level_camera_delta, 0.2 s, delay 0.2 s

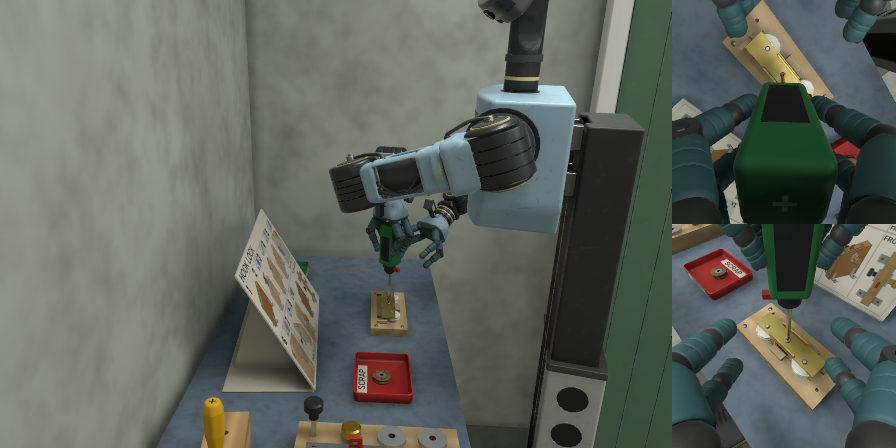R 202 549 1319, -63 49 -60, -69 0 72, 70, tips 18 -43 131, 19 43 131, -19 43 131, -19 -43 131. L 138 508 1266, 3 100 1, 72 -1 -70, 35, tips 18 26 130, 19 -26 130, -19 -24 130, -19 23 130. Base. Camera 706, 0 33 94, 100 -1 0

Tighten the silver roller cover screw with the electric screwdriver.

R500500500500500500499t500501500i500500500r500500500 L500503500500500500485t500476492i507538480m508534484r507465482 B500500500
